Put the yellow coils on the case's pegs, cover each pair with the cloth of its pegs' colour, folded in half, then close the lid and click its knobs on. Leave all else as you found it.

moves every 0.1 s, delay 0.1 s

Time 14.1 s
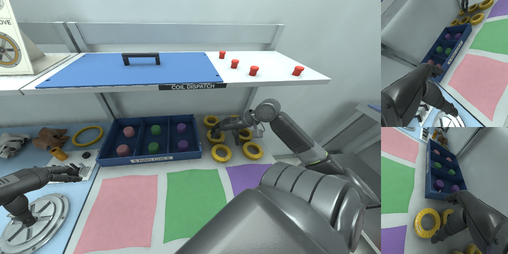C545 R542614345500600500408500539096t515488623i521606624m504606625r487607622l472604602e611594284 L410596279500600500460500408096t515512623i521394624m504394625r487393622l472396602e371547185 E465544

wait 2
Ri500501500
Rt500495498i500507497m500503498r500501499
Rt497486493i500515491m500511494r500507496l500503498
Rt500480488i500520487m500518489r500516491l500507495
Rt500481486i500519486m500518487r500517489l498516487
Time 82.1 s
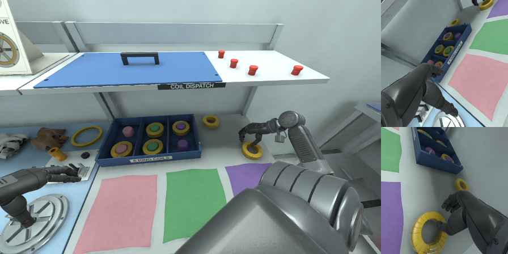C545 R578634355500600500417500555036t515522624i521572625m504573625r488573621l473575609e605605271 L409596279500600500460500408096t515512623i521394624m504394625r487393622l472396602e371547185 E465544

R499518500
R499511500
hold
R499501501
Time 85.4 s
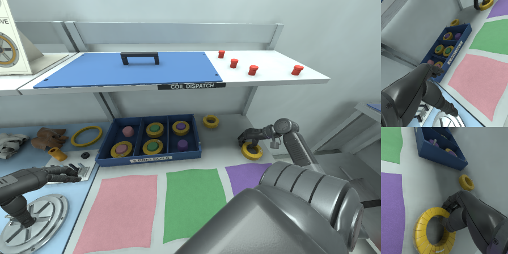C545 R578641355500600500417500555014t515535623i521564625m504564625r488559621l473560609e604607270 L410596279500600500460500408096t515512623i521394624m504394625r487393622l472396602e371547185 E465544

R499490500i499470486r500496499
R499485500
R498478500
R498471500
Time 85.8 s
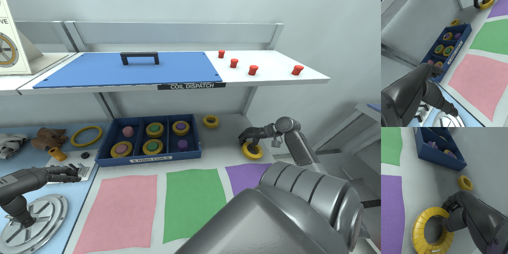C546 R578637355500600500417500555014t517534623i521564625m504563625r488556620l473560609e605606270 L409596279500600500460500408096t515512623i521394624m504394625r487393622l472396602e371547185 E465544

R498460501m501485493
R499453500t504545471
R493453501t504544472i499471487r500499500
R482460501
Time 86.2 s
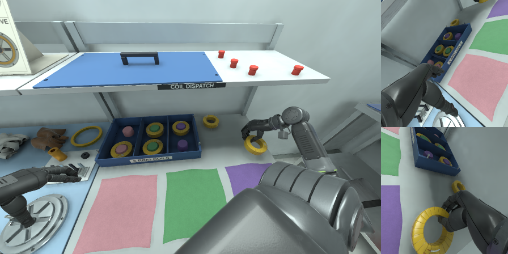C546 R577621355500600501417499555014t517534623i521564625m504563625r488556620l473560609e608601274 L409596279500600500460500408096t515512623i521394624m504394625r487393622l472396602e371547185 E465544

R468473502
R458485503499500499500t504543473i499472487
R453494503
R451498503499500498500
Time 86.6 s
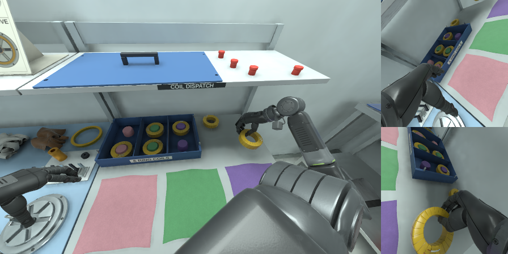C546 R565614356500600500417500555014t517534623i521564625m504563625r488556620l473560609e609599279 L409596279500600500460500408096t515512623i521394624m504394625r487393622l472396602e371547185 E465544

R451498503
R451498503499500499500t503543474
R452497503
R451498503499500499500
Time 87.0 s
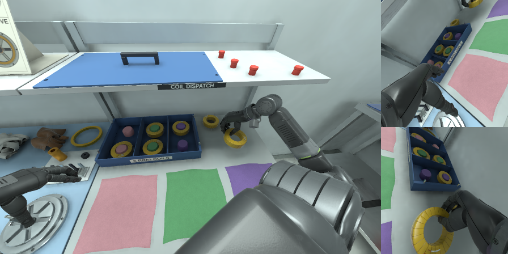C546 R544615358501600499417502555014t517534623i521564625m504563625r488556621l473560609e608595290 L410596279500600500460500408096t515512623i521394624m504394625r487393622l472396602e371547185 E465544

R452497504499500499500
R452497504499500499500
R451497503499500499500
R451497503
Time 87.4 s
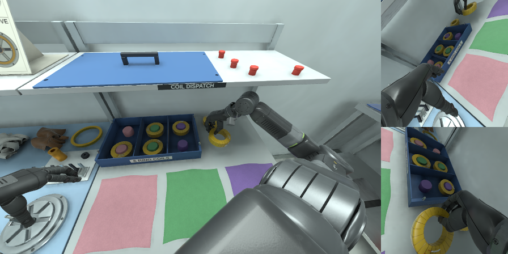C546 R526615359503600498417504555014t516534623i521564625m504563625r488556621l473560609e606587305 L410596279500600500460500408096t515512623i521394624m504394625r487393622l472396602e371547185 E465544

R452498503499501499500e478487539
R453497504t502542475i499473488r500498499e466506535
R452497503e457523529
R451497503499500499500
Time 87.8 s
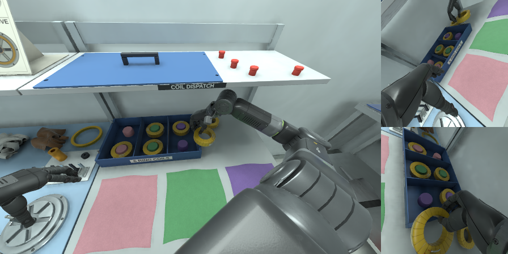C546 R507615361504600497417505556014t516534623i520564625m504563625r488556620l473560609e594588319 L410596279500600500460500408096t515512623i521394624m504394625r487393622l472396602e371547185 E465544

R452498502
R452499503t502543474i500472487
R458504502
R468512501
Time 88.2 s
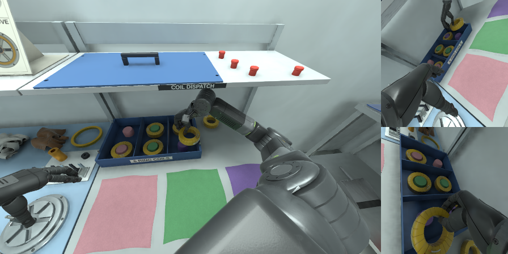C546 R491616362505600496417506556014t516534623i522563625m504563625r487556620l473560609e580595325 L410596279500600500460500408096t515512623i521394624m504394625r487393622l472396602e371547184 E465544

R483519500i497474488
R493520499
R500518499t504543474i496476489m501486494
R501513499i495477490
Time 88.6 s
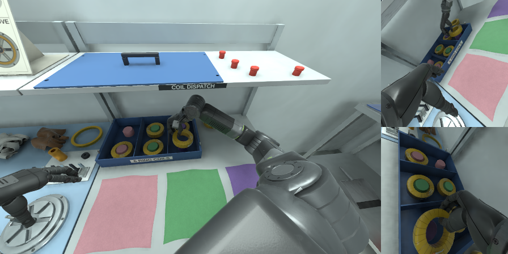C546 R484625362504600496417506556014t513532624i526560624m504563625r487559621l473560609e572600325 L410596279500600500460500408096t515512623i521394624m504394625r487393622l472396602e371547184 E465544

R501507499499499499500t505543475i494479491
R500502500
hold
R500497499
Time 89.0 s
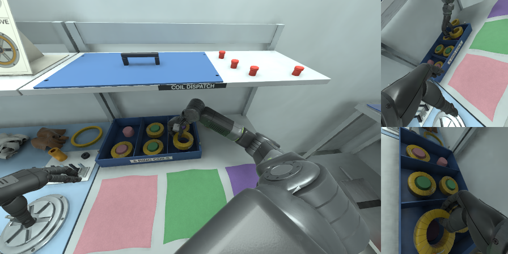C546 R484628362505600496417507555015t513532623i521562624m504563625r487558621l473560609e572601325 L410596279500600500460500408096t515512623i521394624m504394625r487393622l472396602e371547184 E465544

hold
Rt507543476i499477490
R500498499500500498500
R499500498500500496500
R498503497500500495500
